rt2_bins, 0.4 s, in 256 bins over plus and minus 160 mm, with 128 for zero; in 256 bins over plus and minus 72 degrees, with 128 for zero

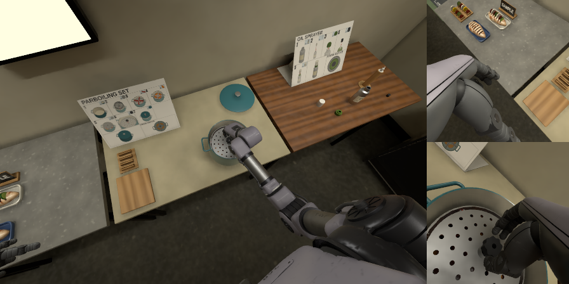R 472 -323 116, 0 -1 -100, 100 -8 0, 39, tips 15 20 124, 23 73 126, 5 74 126, -11 40 66, -27 37 59. L 426 385 446, 3 -51 -86, -47 -77 44, 96, tips 15 12 123, 26 -105 124, 5 -106 125, -16 -106 122, -40 -102 103. Base. Head -35 66. Camera 209 -34 933, 33 -23 -91, -57 -82 0

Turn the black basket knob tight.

0 128 128 128 128 128 128 172 128 131 129 128 123 128 128 124 128 128 128 128 128 128 128 128 128 128 128 128 128 0 128 128 128 128 128 128 128 128 128 128 128 128 128 128 128 128 128 128 128 128
